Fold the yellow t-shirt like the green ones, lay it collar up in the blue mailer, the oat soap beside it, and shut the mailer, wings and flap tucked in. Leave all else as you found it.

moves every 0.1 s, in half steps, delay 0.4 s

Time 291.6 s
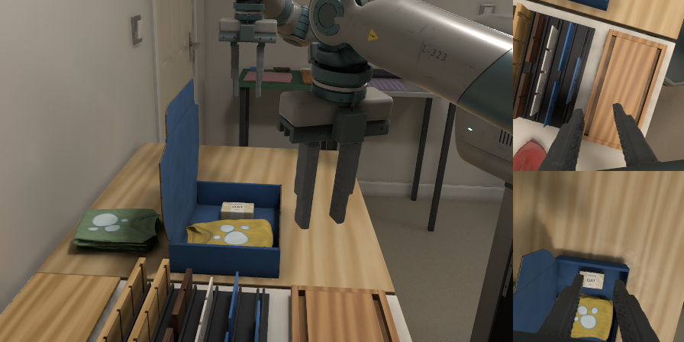C522 R498569541500600500600500493042e535533610 L522576397496599509594500534041e587531337

R484496441500488500500 B500500479
R482498439500488500500 B500500478
R482498437500488500500 B500500477
R479498435500488500500 B500500476
R480498434500488502500e457490445 B500500476
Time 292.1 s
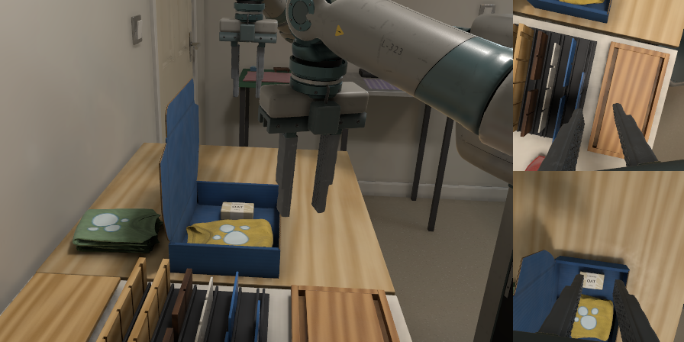C522 R498569541500600500600500493042e536533610 L516576405497599510596500528041e578531342

R480498432500488502500 B500500476
R479498431500488502500 B500500475
R480496429500488500500 B500500475
R479496430500488500500 B500500476
R479498433500486500500 B500500476
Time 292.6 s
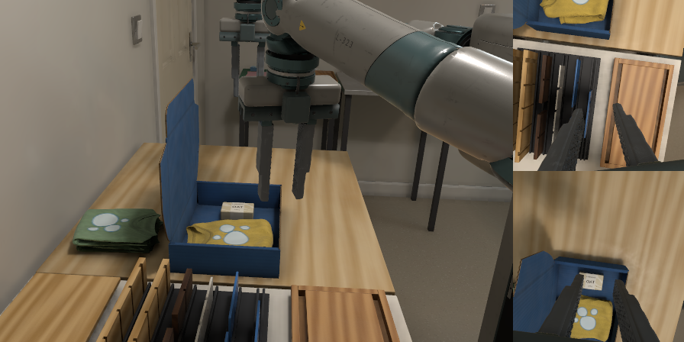C522 R498569542500600500600500493042e538532610 L510576417498599510598500519041e566531348

R480498433500486502500 B500500476
R480498436500488502500 B500500477
R481498436500488500500 B500500478
R482498439500490500500 B500500479
R483498443500490500500 B500500480
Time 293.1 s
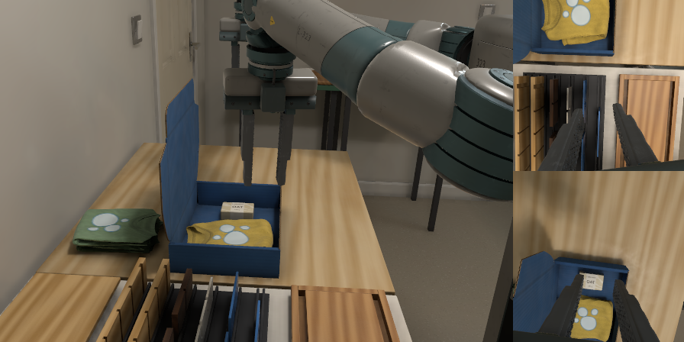C522 R498569541500600500600500492042e541531609 L504576430499599510599500510041e553531357

R484498445500490502500 B500500481
R485498450500490502500 B500500482
R486498454498490500500 B500500484
R488498458498492500500 B500500485
R489498462500492500500 B500500487
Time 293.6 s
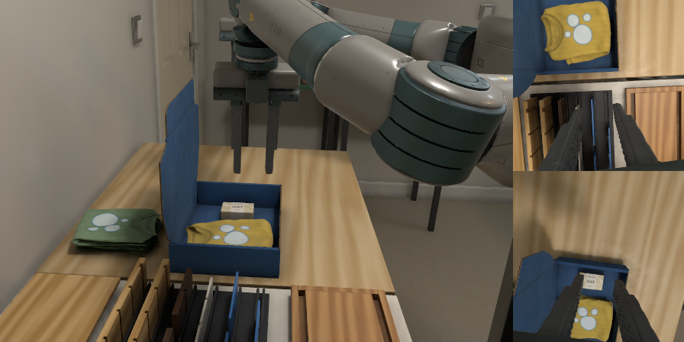C522 R498569541500600500600500492042e543530607 L500576442499599510600500502041e543531365

R491498466 B500500489
R493498470500494500500 B500500491
R495498476 B500500492
R497498482 B500500494
R499498488500498502500 B500500496
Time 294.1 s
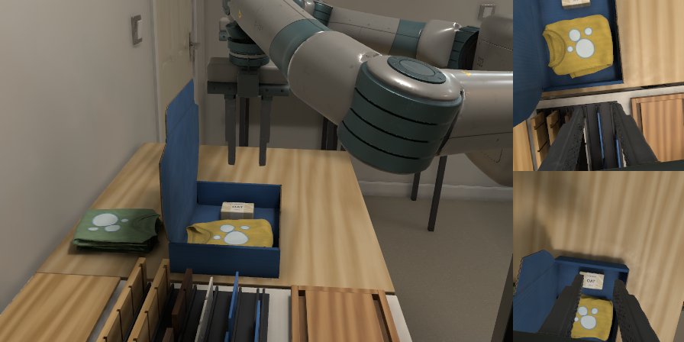C522 R498569541500600500600500493042e545529606 L498576451500599510600500496041e536531371

hold
hold
R502498498
hold
hold
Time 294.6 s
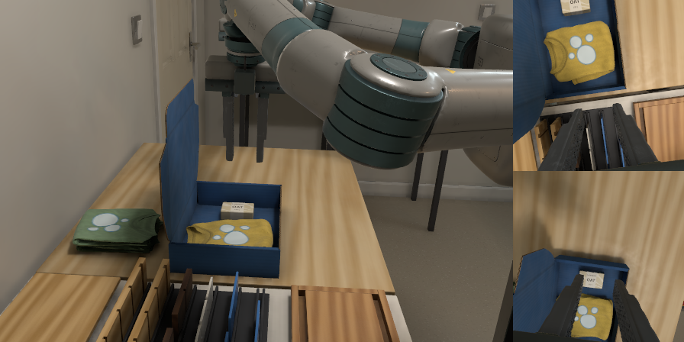C522 R498569540500600500600500493042e546529604 L497576455500599510600500494041e533531374

hold
R498498500 L496496498
R490496501500500500497e500486496 L488490499498500500497
R478496501e497472490 L472484496496500500500
R464494502e497464486 L458476495494500500500
R452494503e492458476 L443470494492500501500e484470537
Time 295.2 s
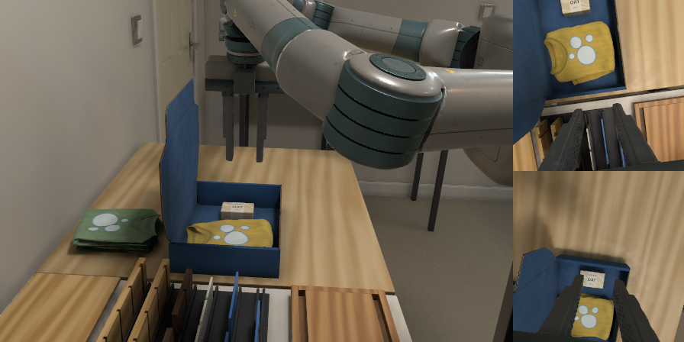C522 R498569540500600500600500493042e546529604 L497576455500599510600500493041e533531374

R442494504500500500497e490456469 L433464492490500501500e485454543
R436492504e487456463 L425464491490500501500e483448551
R432492507e485460459 L421466491490500503497
R428494505e479474451 L415476494
R424496505 L412488498494500502500
